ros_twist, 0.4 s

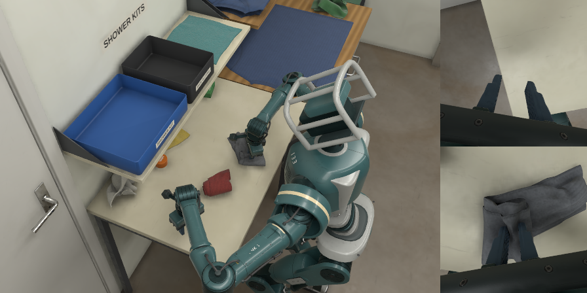R 343 -166 809, 14 -16 -98, 60 -77 21, 17. L 397 289 888, 6 -4 -100, -43 -90 0, 38. Base. Camera -55 982 2255, 28 -59 -76, -91 -41 -1

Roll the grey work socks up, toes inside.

right_twist: {linear: {x: 0.000, y: 0.002, z: 0.005}, angular: {x: 0.00, y: -0.01, z: -0.01}}
right_gripper: {position: 0.014}
left_twist: {linear: {x: 0.000, y: 0.000, z: 0.000}, angular: {x: 0.00, y: 0.00, z: 0.00}}
left_gripper: {position: 0.038}
cmd_vel: {linear: {x: 0.000, y: 0.000}, angular: {z: 0.000}}
